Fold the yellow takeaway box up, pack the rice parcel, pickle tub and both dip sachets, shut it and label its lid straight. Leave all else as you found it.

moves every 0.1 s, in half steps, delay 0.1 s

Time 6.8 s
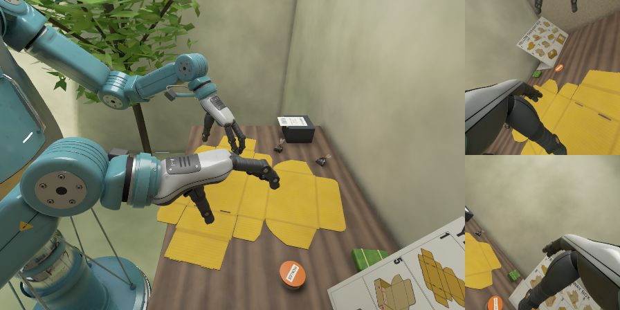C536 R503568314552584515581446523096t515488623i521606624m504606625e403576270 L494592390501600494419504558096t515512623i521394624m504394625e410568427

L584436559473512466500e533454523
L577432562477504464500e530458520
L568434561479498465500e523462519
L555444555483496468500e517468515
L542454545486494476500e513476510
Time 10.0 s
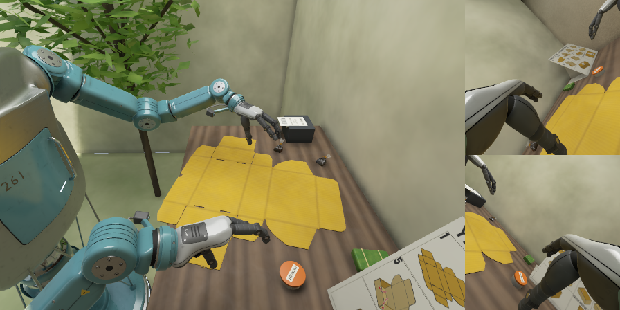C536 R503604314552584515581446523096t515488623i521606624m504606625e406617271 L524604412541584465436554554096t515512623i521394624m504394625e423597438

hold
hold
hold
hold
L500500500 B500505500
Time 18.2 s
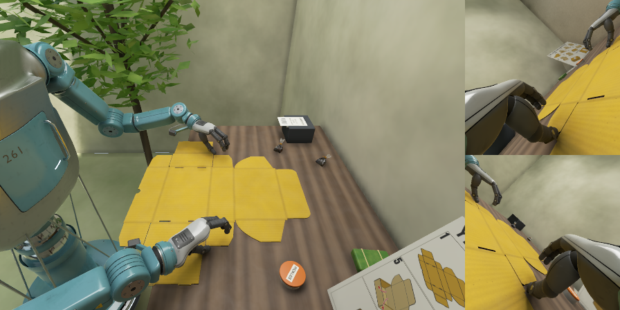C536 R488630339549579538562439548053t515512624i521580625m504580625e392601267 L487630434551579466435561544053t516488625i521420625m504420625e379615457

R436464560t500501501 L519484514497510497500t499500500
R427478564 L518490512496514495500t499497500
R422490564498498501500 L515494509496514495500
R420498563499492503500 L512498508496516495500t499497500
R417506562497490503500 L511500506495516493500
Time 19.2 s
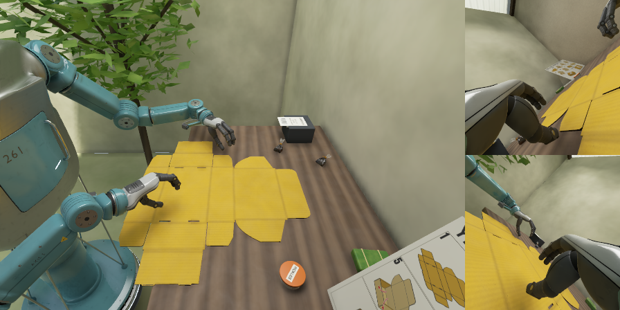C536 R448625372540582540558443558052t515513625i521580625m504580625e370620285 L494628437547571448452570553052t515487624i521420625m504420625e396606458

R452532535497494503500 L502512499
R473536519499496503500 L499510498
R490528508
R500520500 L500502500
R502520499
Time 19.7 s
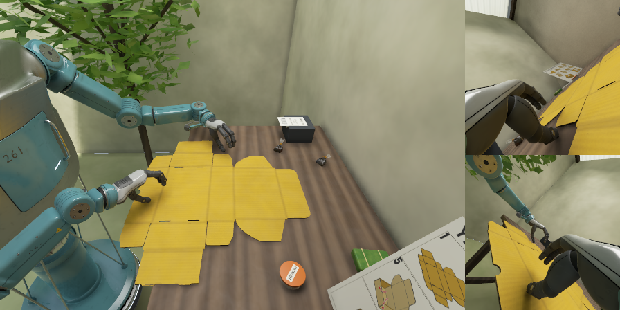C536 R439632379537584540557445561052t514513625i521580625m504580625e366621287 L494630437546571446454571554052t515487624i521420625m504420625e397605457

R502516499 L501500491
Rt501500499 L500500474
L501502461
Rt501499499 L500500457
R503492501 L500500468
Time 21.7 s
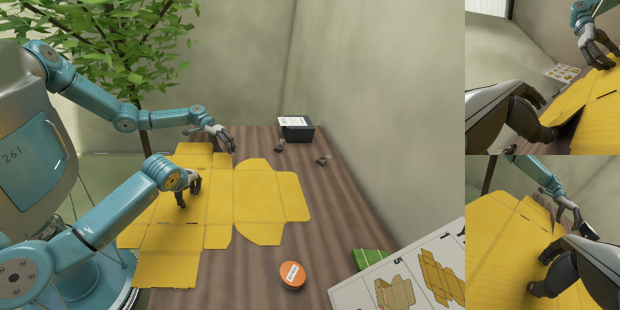C536 R466635376500600501536499593047t516515624i521577625m504577625e414596298 L494630428546571446454571554052t515487624i521420625m504420625e395608453

Rm500502500
Rt498502500i500502500
hold
Rt498502501 L503502501
Rt498503501m500501501
Ri500502501
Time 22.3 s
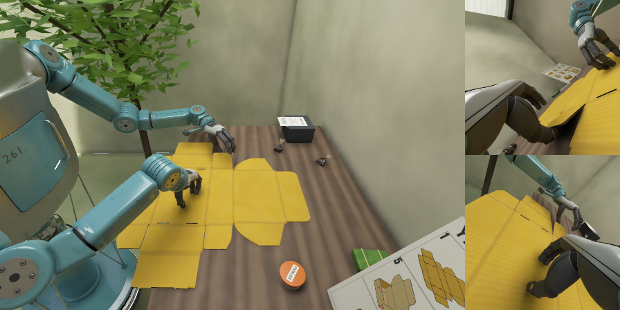C536 R466635376500600500536500593047t516515625i521577625m504578625e414596298 L494630428546571446454571554052t515487624i521420625m504420625e395608453

hold
hold
L501482482
L501464465
Rt497503499i500502500 L500458457t500498500
L502460456
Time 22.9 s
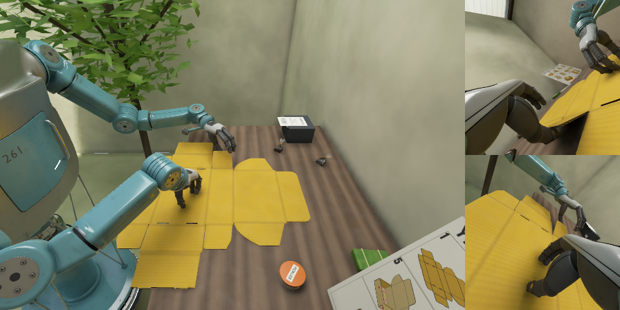C536 R466635376500600500536500593047t516515625i521577626m504578625e414596298 L494625424546571446454571554052t515487624i521420625m504420625e394610452

L501468450
L502478445
Rt497504500 L502492441
L504506440t502498500
L503520445
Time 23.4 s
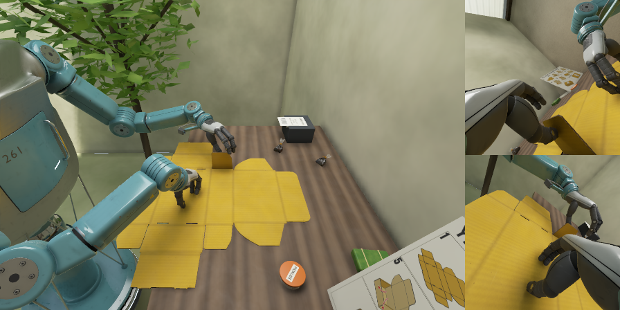C536 R466635376500600500536499593047t516515624i521578625m504578625e414597298 L494619410546571446454571554052t514487624i521420625m504420625e393612447

Rt497504500 L501532450
L502544458e497508482
Rt497505499m499500500 L502548469e498502496
L502534484t501500500e499500503
L501510497t501501500
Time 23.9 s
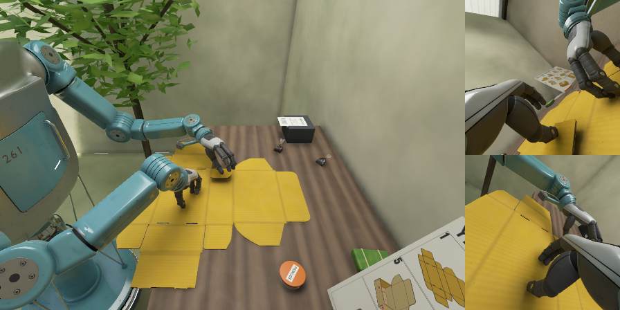C536 R466635376500600500536500593047t515516624i521578625m504578625e414597298 L494628398546571446454571554050t515485624i521420625m504420625e393613444

Ri500502500 L496482512
L492458529t501503500
L482454546t500503500
Rt498503500m501500500 L471464555
L449478560t499501500
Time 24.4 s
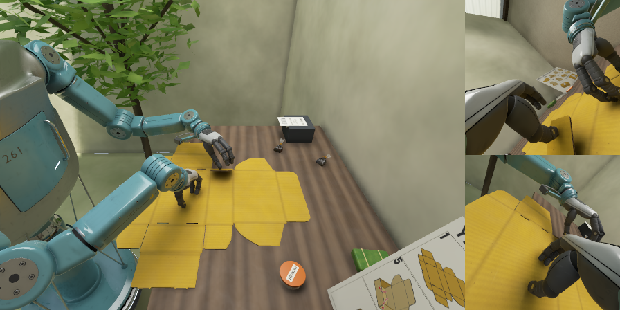C536 R466635376500600501536499593046t514517624i521578625m503578625e414597298 L491620405546571446454571554051t516486624i521420625m504420625e389613451

L428492562500502500500
L413504557500510500500
Rm500500501 L407512553497520499500
Rt498502501 L405516554497526499500
L405518554498528501500
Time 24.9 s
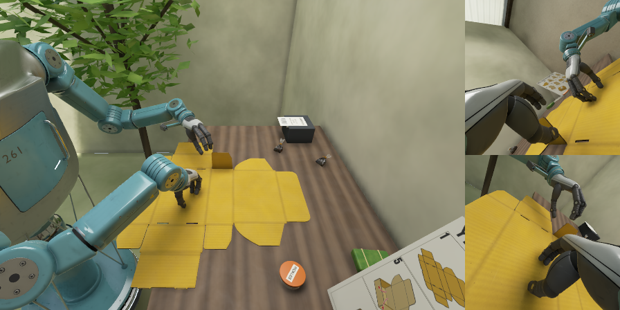C536 R466635376500600500536500593046t515517624i521578625m504578625e414597298 L469620421541570442459571557052t515487624i521420625m504420625e371614463

L405520554498528501500
Rt499502500i500499500 L406524551497528499500
L409536541498524501500
L413550531500518500500
Rt499502500i500498500 L425564511500510500500
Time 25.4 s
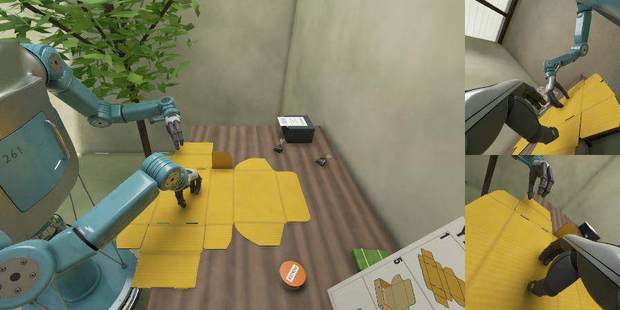C536 R466635376500600500536500593047t515516625i521579625m504577625e414596298 L443626433527570434474572564052t515487624i521420625m504420625e356612469

L439566488
L465540460
Rt499501499m500501500 L486506445
L499472455
L503448475
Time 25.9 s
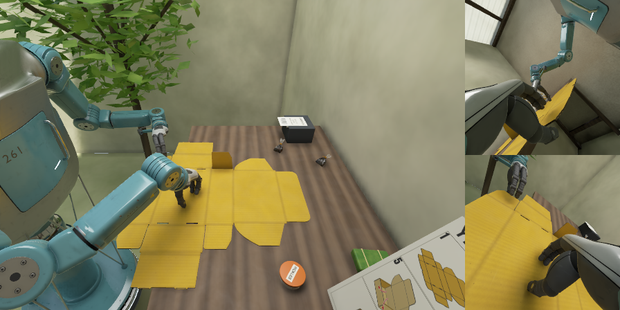C536 R466635376500600500536500593046t515516624i521578625m504577625e414597298 L432635426525570433475572565052t515487624i521420625m504420625e348615464

Rm500502501 L502438480
Rt500502500i500499500 L501440471
L502450458t500498500
L502462447
L503478438
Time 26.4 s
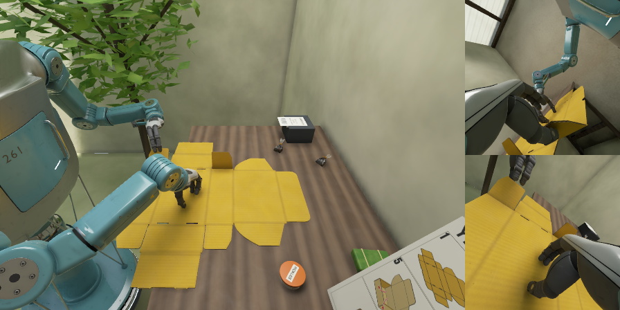C536 R466635376500600501536499593047t515516624i521578625m504577625e414597298 L432622419525570433475571565054t515488624i521420625m504420625e347614466

Rt500502501 L503494434t501497500
Rm499503501 L502512435
L502528441
Ri500499500 L502544452t501497500
L502552462
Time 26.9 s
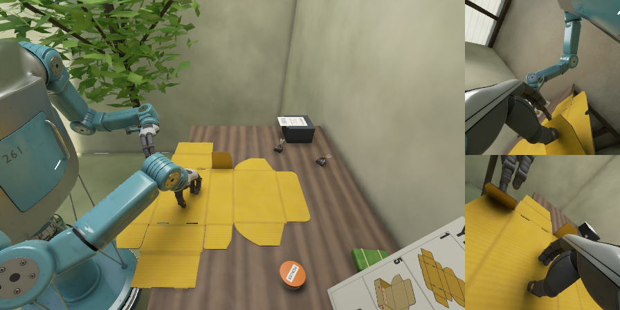C536 R466635376500600500536500593046t515516625i521577625m504578625e414596298 L432623401525570433476572565052t515487624i521420625m504420625e348618458

L502536480
L502510495
L497478514
L492456529t500501501
L481454544
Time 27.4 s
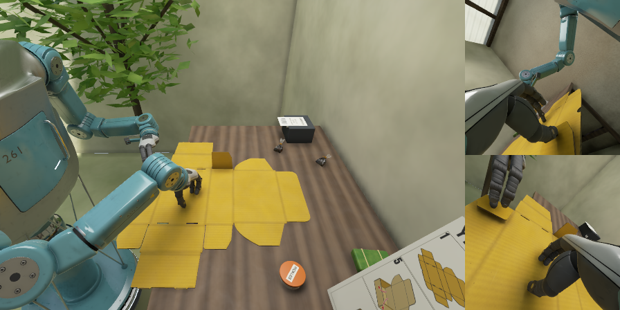C536 R466635376500600500536500593046t515517625i521577625m504578625e414596298 L431625399525570433475572565050t515484624i521420625m504420625e347618458

Rt501500500 L471466555t500502501
L447482560t500501500
L435496563500498500500t500501499
L461516574503490501500
Ri500500501 L501532588503480503500
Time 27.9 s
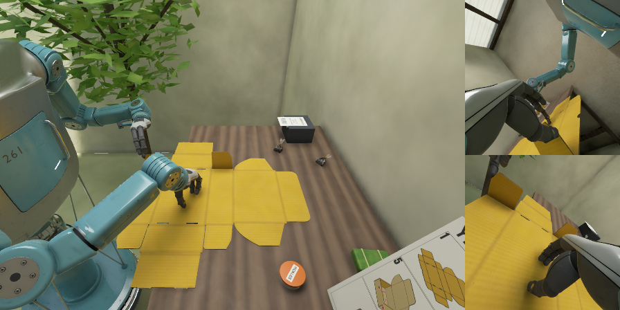C536 R466635376500600500536500593046t515516624i521577625m504578625e414596298 L419619414527570434474572565051t515486625i521420625m504420625e333611465

Rm500503501 L528540596504476505500
Rm500503500 L537542597506474504500
Ri500501500 L541542596508474503500
L545544590508474503500
Ri500502500m500499500 L561548570506480504500
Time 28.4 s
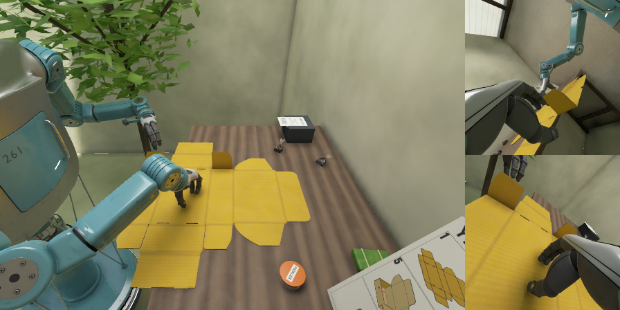C536 R466635376500600501536499593047t515516624i521577626m504580625e414597298 L427629440538574444458568561052t515487624i521420625m504420625e335611466

Rm500498500 L577548546503486503500
Ri500502500m500497500 L580536517
L571514493e561506507
L552476483
Rm501498500 L532444483
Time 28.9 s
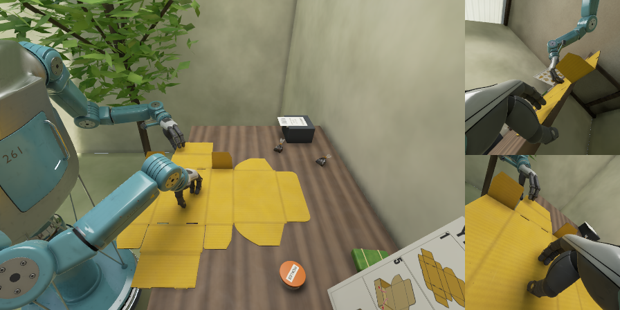C536 R466635376500600500536500593046t515516624i521577625m504579625e414597298 L446637447541575449452566558052t515487624i521420625m504420625e350613469

L516420481
L508406477
Ri500502500m500499500 L503406464
Ri500502500 L502412452t499498500
Rt500499500 L502424436
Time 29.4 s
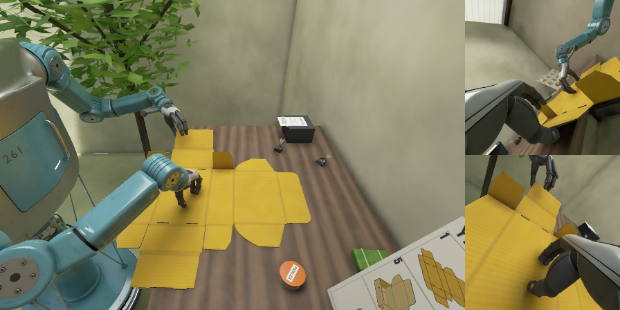C536 R466635376500600500536500593046t515516624i521577625m505577625e414596298 L449615440542576450452565558054t515488624i521420625m504420625e351609474

L502434426t499497501
Ri500502500 L503446417
L504460410
L504476403t500497500
L501490411
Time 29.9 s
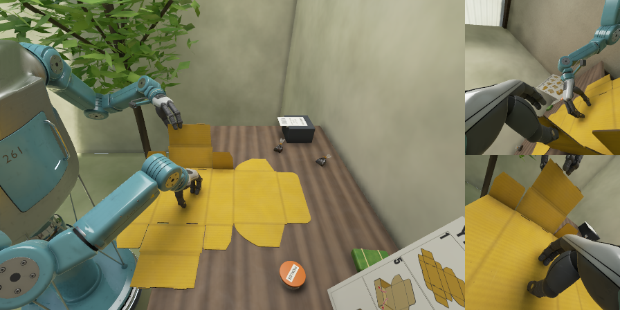C536 R466635376500600500536500593046t515516624i521578625m504577625e414597298 L449600418542576450452565558053t514487625i521420625m504420625e358608475

Rm499500500 L498504468t501497499
L493514535
L487522574
L478528580
Rm500501501 L458534567t502501500
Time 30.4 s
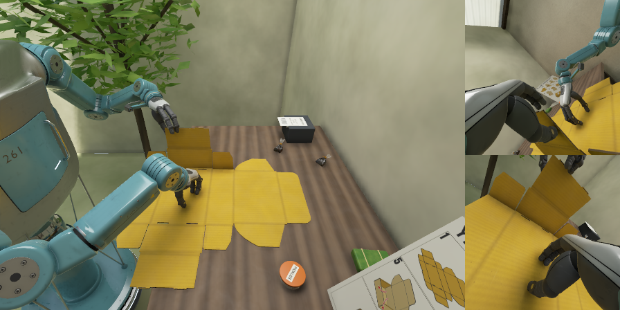C536 R466635376500600500536500593046t515516624i521578625m504577625e414597298 L447602420542575449452566558049t514484624i521420625m504420625e351607477

L443536547
Ri501502501 L460526525t501502500
Rt501499501 L486510508t499502500
Rm501501501
hold
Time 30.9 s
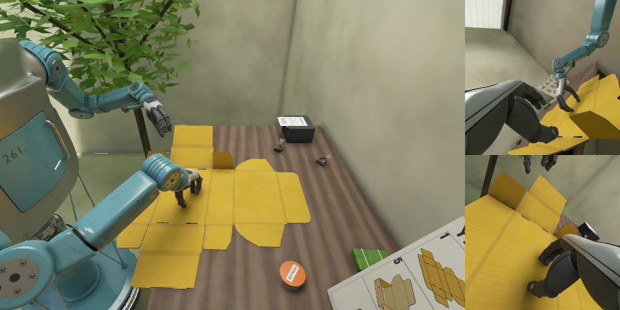C536 R466635376500600501536499593046t515516624i521578625m504577625e414597298 L438608429542575449452566558051t516486624i521420625m504420625e341607475

R500516494t500496500i500504500m500504500 L502502495
R504488479504502498500t500495500i500505500m500505500 L501504465
R516458459509506496500t500494500i500505500m500505500 L500506431
R534454441523510488500t500498500i500501500m500502500 L500506414e513520478
R548476427534512482500i500498500m500499500 L499506412e516524470
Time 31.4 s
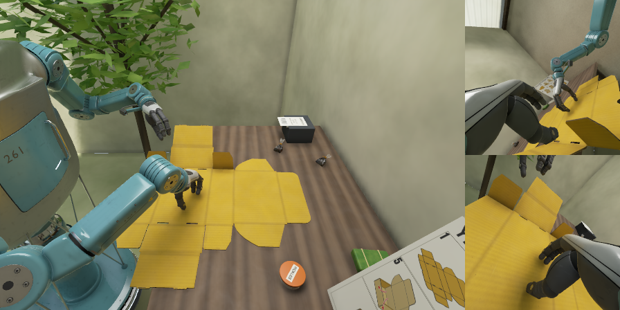C536 R468631371501600503538497592054t515513625i521582626m504581626e414596294 L438609422542575449452566558052t515486624i521420625m504420625e341608474

R553494418539512478500t500501500 L500506414e518526465
R555498417540514477500 L498510416500498500500e517530456
R555500417540514477500 L499530427e503530449
R554502415541514479500 L501552439501496502500e491526445
R554502415539514478500 L501568454503494501500
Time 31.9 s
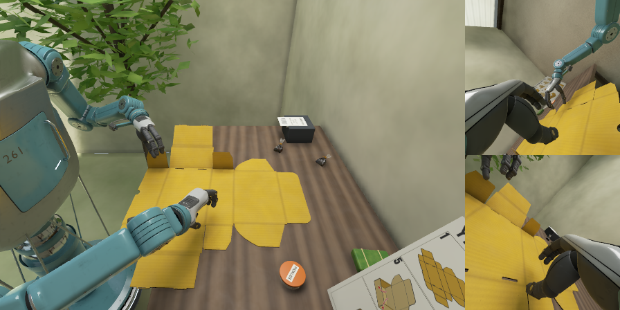C536 R482627352522591535544458580053t515513625i521581626m504581626e402601278 L438612399542576450451566558052t515486624i521420625m504420625e345615463

R549506420537514479500 L500574468503492501500
R540514439529512482500 L500566483
R527522461521508487500 L499554492
R513516484510504494500 L499538498
L503524501
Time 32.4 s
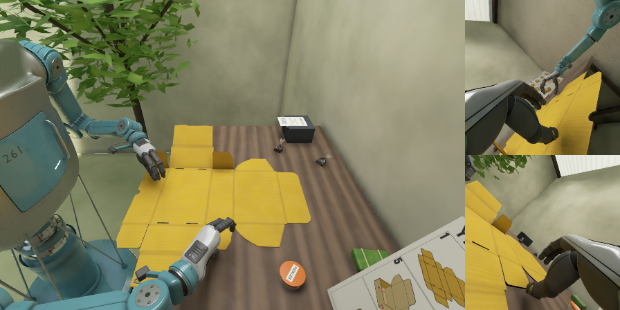C536 R494629334541572557542430558053t515513625i521581626m504581626e397607282 L438629391544576453448564556052t515486624i521420625m504420625e341618455

R500502500 L503520501
R500502504 L503518501
R499500520
R499500535 L500504500
R499500541 Lt500502501
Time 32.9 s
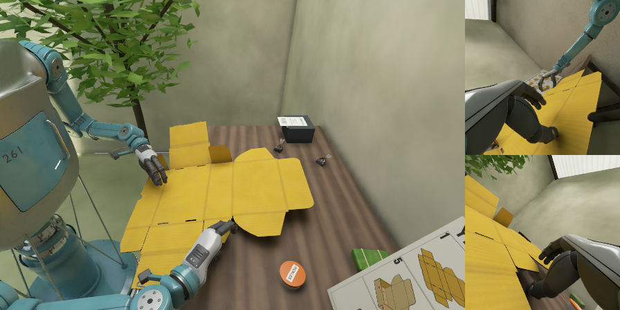C536 R495630336542571557542429557053t515513625i521581626m504581626e398607284 L438634392544577453448564556051t515486624i521420625m504420625e341617456

R499500539 L500498500
R499500524 L502484499
R499500509 L508470499503500501500t500504500i500497500m500498500
Rt500501500 L527472498515508509500t500509499i500492500m500492500e552514490
L548482496526518517500t500517499i500487500m500487500e602514497
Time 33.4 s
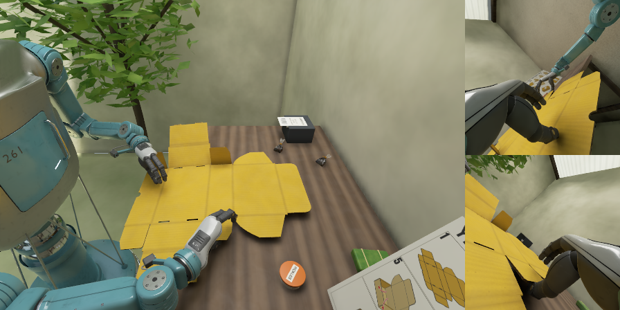C536 R495630343542571557542429557053t515513625i521581626m504581626e398608286 L439630391542578454448563558055t515488625i521419625m504419625e345619455

L563494496535524522500t500518499i500486500m500483500e640502506
L568502496540526525500t500513500i500489501m500486500
L569506496543526526500i500492500
L569508496543526526500i500495499
L567510494543528526500i500498499
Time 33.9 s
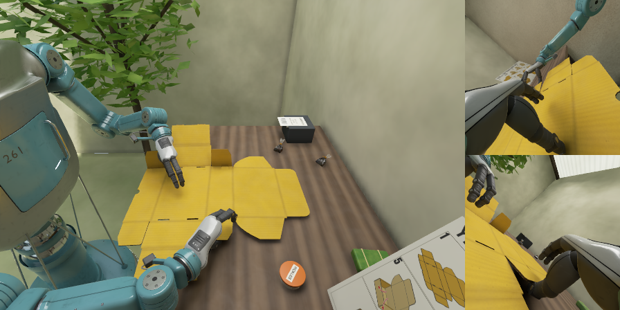C536 R495630343542571557542429557052t515513625i521581626m504581626e398608286 L455631391515596478454526585093t515508624i521401626m504400626e385614455

L560514493539526523500
L539522495523516514500
L514530498509504505500
L501532502
L499534503502500499500
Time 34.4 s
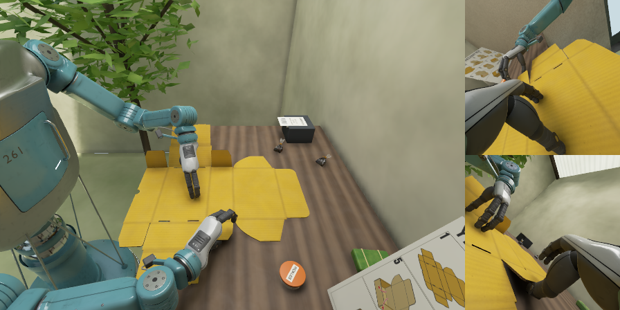C536 R495630343542571557542429557052t515513625i521581626m504581626e398608286 L465635391500600499466501594094t515508624i521399625m505399625e401606449

L499532503
Lt500498500
Rt500502500 Lm499498501
Rt500502499 Lm498497502
Lt499496501
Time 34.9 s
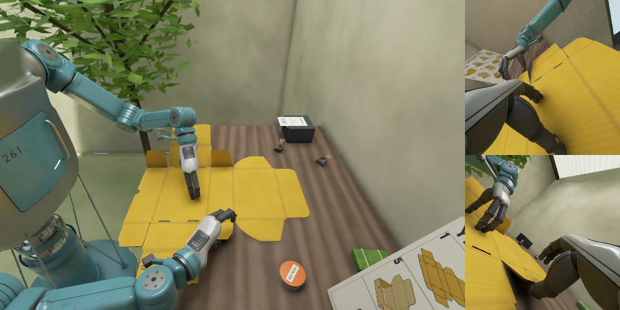C536 R494630343542571557542429557052t515513625i521581626m504581626e398608286 L466636390502600498466502594095t516510623i521399625m505401624e400607449

Lm498496502
R504502500 Lt499495501m498496502
R506504500t501500500 Lt499495501
Lt499494502m498495503
Lm497495503
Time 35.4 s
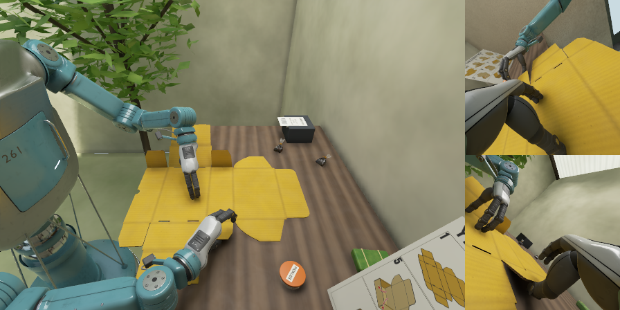C536 R495630343542571557542429557051t515514624i521581626m504581626e398608287 L465636390502600498466502594095t515510623i521399625m505400624e400607449

Lt499494502
Rt500500501 Lt499494501
R505492511 L499534503m497494501
R508478529
R508464542
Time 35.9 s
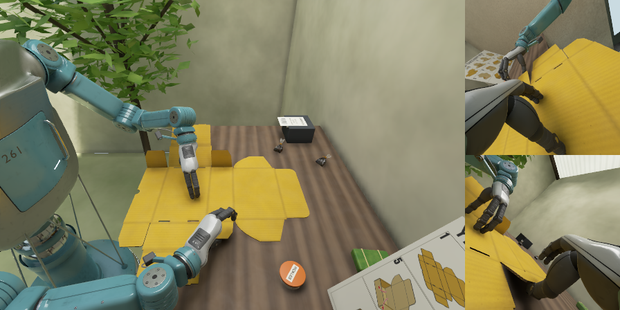C536 R495627345542571557542429557054t515512625i521581626m504581626e399608287 L465635390502600497467503594094t515508624i521399625m504400626e400607449

R505458543t501502500
R501464545t501502500 Lm497494500
R501472551 Lm497493500
R502484558t501503500 Lt500494502
R503498559
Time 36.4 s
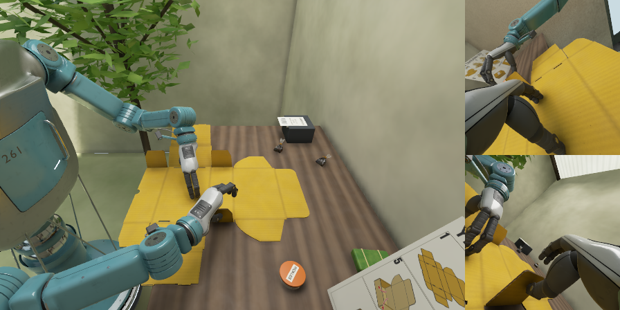C536 R495618359542571557542429557053t515512625i521581626m504581626e402607290 L465636390502600498467503594094t515508624i521399625m504400625e400607449

R503514559
R503526555t501503500 Lt500494501m497493501
R502540547
R502552536
R502546525 Lm497492501
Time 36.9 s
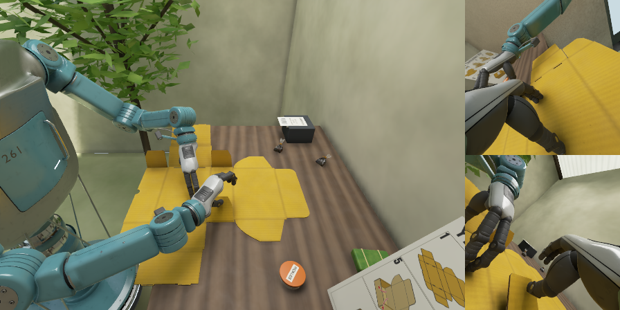C536 R494626372542571557542429557050t515515625i521581626m504581626e402608300 L465636391502600498467502594094t515508624i521399625m504399625e400607449

hold
R502496495t501499500
R498470479e501494461 Lt500494502
R491454461t501497500
R483460447
